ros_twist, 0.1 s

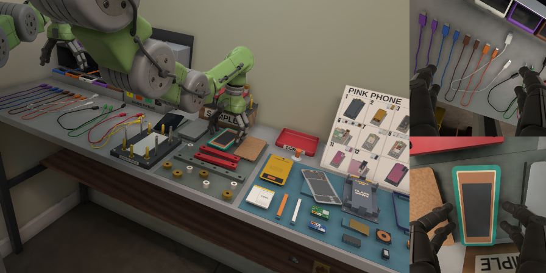R 650 -175 30, 0 0 -100, -4 100 0, 78, tips 18 -47 147, 18 47 147, -18 47 147, -18 -47 147. L 496 480 145, 0 0 -100, 50 -87 0, 126, tips 18 74 147, 18 -74 147, -18 -74 147, -18 74 147. Base. Camera -201 -565 498, 77 43 -46, 54 -84 11

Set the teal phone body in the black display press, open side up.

right_twist: {linear: {x: 0.002, y: 0.004, z: -0.024}, angular: {x: 0.00, y: 0.00, z: 0.00}}
right_gripper: {position: 0.078}
right_thumb: {thumb_x: 0.000, thumb_y: 0.000, thumb_z: 0.000}
right_index: {index_x: 0.000, index_y: 0.000, index_z: 0.000}
right_middle: {middle_x: 0.000, middle_y: 0.000, middle_z: 0.000}
right_ring: {ring_x: 0.000, ring_y: 0.000, ring_z: 0.000}
left_twist: {linear: {x: 0.000, y: 0.000, z: 0.000}, angular: {x: 0.00, y: 0.00, z: 0.00}}
left_gripper: {position: 0.126}
left_thumb: {thumb_x: 0.000, thumb_y: 0.000, thumb_z: 0.000}
left_index: {index_x: 0.000, index_y: 0.000, index_z: 0.000}
left_middle: {middle_x: 0.000, middle_y: 0.000, middle_z: 0.000}
left_ring: {ring_x: 0.000, ring_y: 0.000, ring_z: 0.000}
cmd_vel: {linear: {x: 0.000, y: 0.000}, angular: {z: 0.00}}
